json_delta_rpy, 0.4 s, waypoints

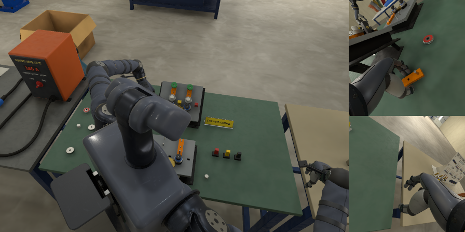R 620 -323 133, 0 0 -100, 94 34 0, 48, tips 15 15 124, 24 78 126, 6 78 125, -10 40 65, -21 39 59. L 402 549 15, 0 1 -100, 3 100 1, 37, tips 15 -21 124, 24 -73 125, 6 -73 125, -10 -40 66, -21 -39 60. Base. Camera -83 -272 938, 44 50 -74, 78 -63 4

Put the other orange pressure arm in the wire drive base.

{"right": {"position": {"x": 0.0, "y": -0.2, "z": -0.1}, "thumb": {"thumb_x": 0.1, "thumb_y": -0.8, "thumb_z": 0.0}, "index": {"index_x": -0.8, "index_y": 0.4, "index_z": -0.8}, "middle": {"middle_x": 0.0, "middle_y": 0.1, "middle_z": 0.0}, "ring": {"ring_x": 0.0, "ring_y": 0.1, "ring_z": -0.4}, "little": {"little_x": 0.1, "little_y": -0.1, "little_z": -0.4}}, "left": {"position": {"x": -0.1, "y": 0.1, "z": 0.0}, "grip": 0.24, "thumb": {"thumb_x": 0.1, "thumb_y": -7.5, "thumb_z": 0.0}, "index": {"index_x": 0.0, "index_y": 8.6, "index_z": 0.1}, "middle": {"middle_x": 0.0, "middle_y": 8.0, "middle_z": 0.0}, "ring": {"ring_x": 0.0, "ring_y": -0.1, "ring_z": 0.0}, "little": {"little_x": 0.1, "little_y": -0.1, "little_z": 0.0}}, "base": {"forward": 0.2, "left": 0.0, "turn_left": 0.0}}
